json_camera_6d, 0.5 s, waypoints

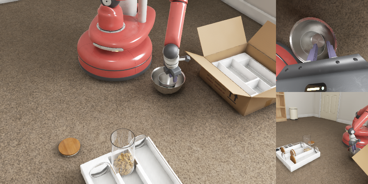R 195 -80 1588, 15 54 83, 44 72 -54, 30. Camera 1138, 3 -74 -67
{"arm": {"position": [0.195, -0.080, 1.588], "rotation": [0.886, -0.446, 0.131, 0.440, 0.716, -0.542], "gripper": 0.030}}

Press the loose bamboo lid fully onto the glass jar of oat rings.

{"arm": {"position": [0.191, -0.082, 1.581], "rotation": [0.888, -0.441, 0.134, 0.438, 0.718, -0.541], "gripper": 0.030}}
